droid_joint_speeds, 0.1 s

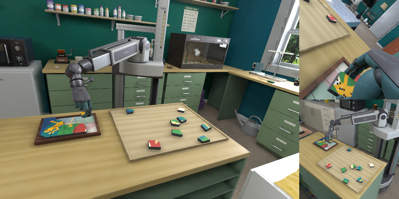R joints 28 78 118 42 -67 -80, 656 -181 73, 6 6 -100, 77 63 8, 42, tips 15 15 122, 24 73 123, 6 72 123, -8 29 64, -17 30 56. Torso joints 703. Base. Camera 1405 136 490, -92 0 -38, -4 100 9

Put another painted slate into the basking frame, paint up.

[0.23, -0.05, 0.068, 0.34, 0.14, -0.15, 0.71, 0.000, 0.000, 0.000, 0.000, 0.000, 0.000, 0.000, 0.000, 0.000, 0.000, 0.000, 0.000, 0.000, 0.000, 0.000, 0.000, 0.000, 0.000, 0.00]
